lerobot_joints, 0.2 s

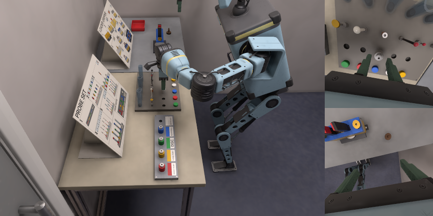R joints 23 110 20 113 115 -96 29, 380 -441 218, 0 0 -100, 0 -100 0, 110. L joints 118 40 -91 105 -90 90 -114, 495 175 55, 1 0 -100, 0 -100 0, 40. Torso joints 405. Base. Camera 516 1237 935, -1 -71 -70, -100 2 0
{"right_j1.pos": 23.3, "right_j2.pos": 109.9, "right_j3.pos": 19.7, "right_j4.pos": 113.1, "right_j5.pos": 114.5, "right_j6.pos": -96.0, "right_j7.pos": 28.5, "right_grip.pos": 100, "left_j1.pos": 117.6, "left_j2.pos": 39.9, "left_j3.pos": -90.6, "left_j4.pos": 105.3, "left_j5.pos": -89.7, "left_j6.pos": 89.6, "left_j7.pos": -114.5, "left_grip.pos": 36, "t1.pos": 404.6, "forward.pos": 0.0, "left.pos": 0.0, "turn_left.pos": 0.0}

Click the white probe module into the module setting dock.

{"right_j1.pos": 23.3, "right_j2.pos": 109.9, "right_j3.pos": 19.7, "right_j4.pos": 113.0, "right_j5.pos": 114.5, "right_j6.pos": -96.0, "right_j7.pos": 28.5, "right_grip.pos": 100, "left_j1.pos": 116.1, "left_j2.pos": 39.8, "left_j3.pos": -91.2, "left_j4.pos": 105.2, "left_j5.pos": -91.2, "left_j6.pos": 88.3, "left_j7.pos": -114.5, "left_grip.pos": 36, "t1.pos": 404.6, "forward.pos": 0.0, "left.pos": 0.1, "turn_left.pos": 0.0}
